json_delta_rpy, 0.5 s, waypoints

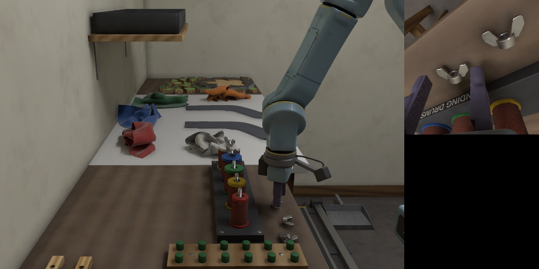R 464 -77 33, 0 0 -100, 37 93 0, 48. Base. Camera 635 700 444, -1 -95 -32, -100 1 0

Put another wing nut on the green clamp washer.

{"arm": {"position": {"x": -1.5, "y": -4.0, "z": -20.5}, "rotation": {"roll": 0.0, "pitch": 0.1, "yaw": -0.3}}, "base": {"forward": 0.0, "left": -0.1, "turn_left": 0.0}}
